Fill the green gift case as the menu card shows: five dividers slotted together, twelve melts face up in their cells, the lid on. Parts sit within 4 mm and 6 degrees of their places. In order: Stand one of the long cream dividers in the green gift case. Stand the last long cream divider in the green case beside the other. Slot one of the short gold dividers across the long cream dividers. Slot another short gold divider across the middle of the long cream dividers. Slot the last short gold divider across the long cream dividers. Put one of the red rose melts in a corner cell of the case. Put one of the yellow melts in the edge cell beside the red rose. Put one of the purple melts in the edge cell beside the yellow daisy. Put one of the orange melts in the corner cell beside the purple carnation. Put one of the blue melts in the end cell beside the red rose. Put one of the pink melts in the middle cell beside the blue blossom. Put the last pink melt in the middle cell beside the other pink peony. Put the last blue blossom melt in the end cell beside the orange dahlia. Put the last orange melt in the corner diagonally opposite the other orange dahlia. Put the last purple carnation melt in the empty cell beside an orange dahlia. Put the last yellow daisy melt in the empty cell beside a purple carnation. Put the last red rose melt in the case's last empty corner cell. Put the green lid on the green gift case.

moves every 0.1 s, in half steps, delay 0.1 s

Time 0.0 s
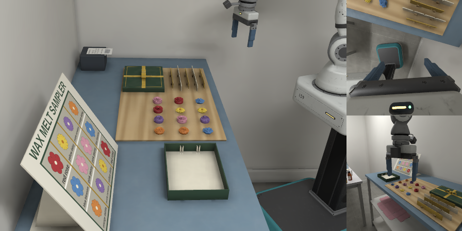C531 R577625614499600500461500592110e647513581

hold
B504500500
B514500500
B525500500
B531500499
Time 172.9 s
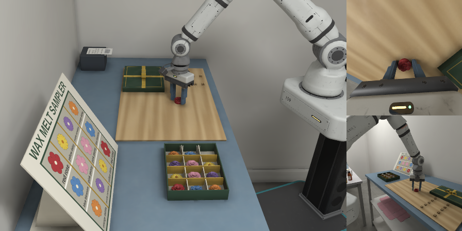C531 R513675572500600500425500566038e575546570

hold
hold
R500498500500500500497
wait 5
R500490500
R501478498
R502464494
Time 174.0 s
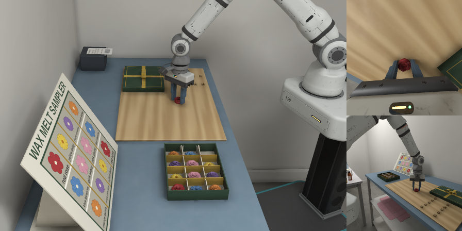C531 R513674572500600500425500566035e575545570

R506456484
R509458461
R514466436
R520476415
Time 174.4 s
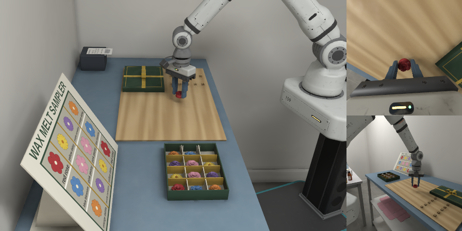C531 R514666568500600500425500566035e580540567

R524488403
R524494400
R525498398
R524500397
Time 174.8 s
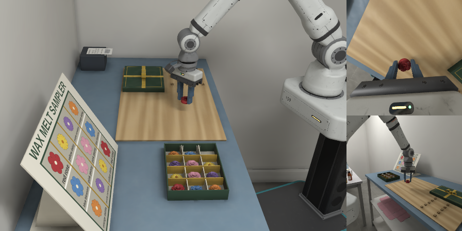C531 R519662548500600500425500566035e584537557

R524500397
R523500399
R524498400
R525498398
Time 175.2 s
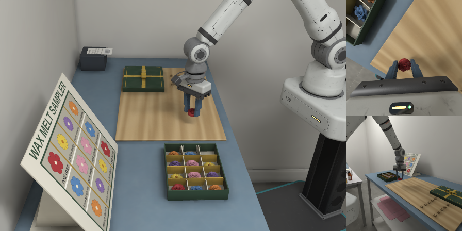C531 R525662526500600500425500566035e587537546

R524500397
R524502397
R523504402
R521506413499500502500
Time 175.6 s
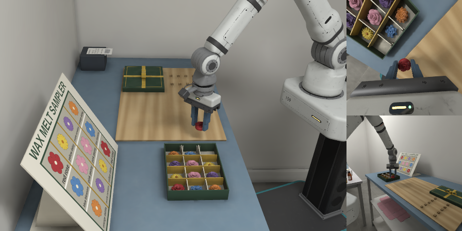C531 R530662504500600500425500566035e589538535

R517506430
R513508451
R507508467
R505506481
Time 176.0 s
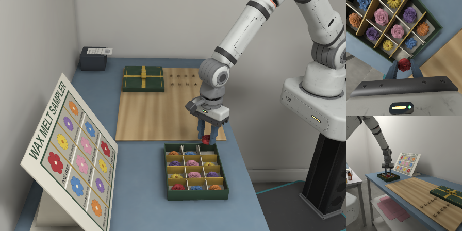C531 R534664488500600500425500566035e591541527

R502506491
R500504497
hold
R500500500
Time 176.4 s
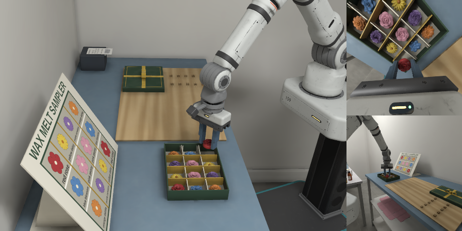C531 R535665486500600500425500566035e591542525

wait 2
R498506499
R500512497
R500514497
R500512500
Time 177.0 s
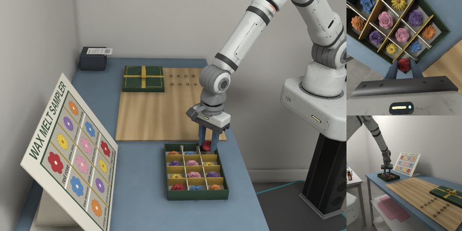C531 R535667485500600500425500566035e590543524

R500512500
R500510500
R500506500
R500502500500502500504
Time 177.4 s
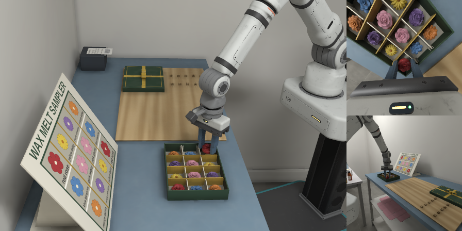C531 R535670485500600500425500566035e589545524

hold
R500500500
hold
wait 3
R502488501
